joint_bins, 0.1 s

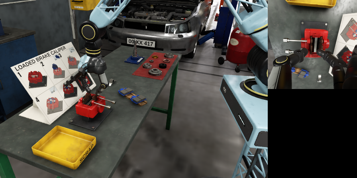R joints 1 35 -6 104 3 36 6, 737 -78 155, 9 -3 -100, 96 -26 9, 25, tips 0 -25 176, 30 123 159, 0 23 178, -30 122 160. Torso joints 572. Base. Camera 468 720 620, 9 -87 -48, -99 -11 2

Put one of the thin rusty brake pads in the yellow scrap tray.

128 128 128 128 128 128 128 27 128 129 128 128 128 128 128 126 128 128 128 128 128 128 128 128
